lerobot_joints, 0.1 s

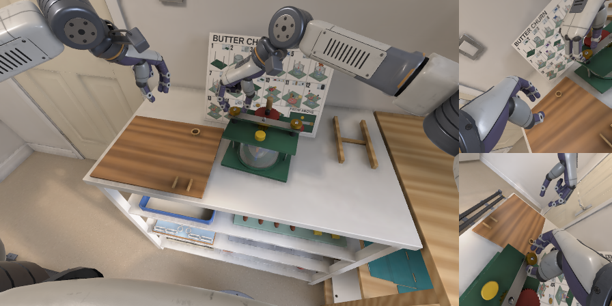R joints 94 13 -87 74 110 -62 -30, 565 93 187, 0 0 -100, 4 100 0, 34, tips 15 22 125, 24 71 125, 6 71 126, -10 40 66, -21 39 59. L joints 102 71 -86 116 80 -71 35, 526 291 231, 0 0 -100, -98 21 0, 30, tips 15 -24 124, 24 -69 125, 6 -70 126, -10 -40 66, -21 -39 59. Torso joints 646. Base. Head 12 51. Camera 125 16 532, 62 13 -77, 21 -98 0
{"right_j1.pos": 94.1, "right_j2.pos": 13.0, "right_j3.pos": -86.5, "right_j4.pos": 74.0, "right_j5.pos": 110.2, "right_j6.pos": -62.4, "right_j7.pos": -30.0, "right_grip.pos": 35, "right_thumb_x.pos": 15.1, "right_thumb_y.pos": 22.3, "right_thumb_z.pos": 124.6, "right_index_x.pos": 24.2, "right_index_y.pos": 71.2, "right_index_z.pos": 125.4, "right_middle_x.pos": 6.1, "right_middle_y.pos": 71.3, "right_middle_z.pos": 125.8, "right_ring_x.pos": -10.2, "right_ring_y.pos": 39.8, "right_ring_z.pos": 66.3, "right_little_x.pos": -21.1, "right_little_y.pos": 39.3, "right_little_z.pos": 59.2, "left_j1.pos": 102.4, "left_j2.pos": 70.8, "left_j3.pos": -86.3, "left_j4.pos": 115.7, "left_j5.pos": 79.8, "left_j6.pos": -71.2, "left_j7.pos": 35.4, "left_grip.pos": 32, "left_thumb_x.pos": 14.9, "left_thumb_y.pos": -24.2, "left_thumb_z.pos": 124.1, "left_index_x.pos": 23.5, "left_index_y.pos": -69.5, "left_index_z.pos": 124.9, "left_middle_x.pos": 6.3, "left_middle_y.pos": -69.8, "left_middle_z.pos": 125.5, "left_ring_x.pos": -9.5, "left_ring_y.pos": -40.1, "left_ring_z.pos": 65.8, "left_little_x.pos": -21.4, "left_little_y.pos": -39.4, "left_little_z.pos": 59.2, "t1.pos": 646.0, "forward.pos": 0.0, "left.pos": 0.0, "turn_left.pos": 0.0, "pan.pos": 11.9, "tilt.pos": 50.6}

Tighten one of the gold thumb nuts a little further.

{"right_j1.pos": 93.2, "right_j2.pos": 13.0, "right_j3.pos": -86.8, "right_j4.pos": 74.3, "right_j5.pos": 109.5, "right_j6.pos": -61.8, "right_j7.pos": -30.0, "right_grip.pos": 26, "right_thumb_x.pos": 15.1, "right_thumb_y.pos": 27.7, "right_thumb_z.pos": 124.6, "right_index_x.pos": 24.2, "right_index_y.pos": 66.3, "right_index_z.pos": 125.4, "right_middle_x.pos": 6.1, "right_middle_y.pos": 65.4, "right_middle_z.pos": 125.7, "right_ring_x.pos": -10.3, "right_ring_y.pos": 40.7, "right_ring_z.pos": 65.6, "right_little_x.pos": -20.8, "right_little_y.pos": 39.3, "right_little_z.pos": 59.2, "left_j1.pos": 102.4, "left_j2.pos": 70.9, "left_j3.pos": -86.3, "left_j4.pos": 115.7, "left_j5.pos": 79.9, "left_j6.pos": -71.2, "left_j7.pos": 35.4, "left_grip.pos": 32, "left_thumb_x.pos": 15.3, "left_thumb_y.pos": -24.6, "left_thumb_z.pos": 124.1, "left_index_x.pos": 23.5, "left_index_y.pos": -69.6, "left_index_z.pos": 124.9, "left_middle_x.pos": 6.3, "left_middle_y.pos": -69.7, "left_middle_z.pos": 125.3, "left_ring_x.pos": -9.5, "left_ring_y.pos": -39.8, "left_ring_z.pos": 65.3, "left_little_x.pos": -21.2, "left_little_y.pos": -39.5, "left_little_z.pos": 59.3, "t1.pos": 646.1, "forward.pos": 0.0, "left.pos": -0.1, "turn_left.pos": 0.0, "pan.pos": 11.9, "tilt.pos": 50.6}
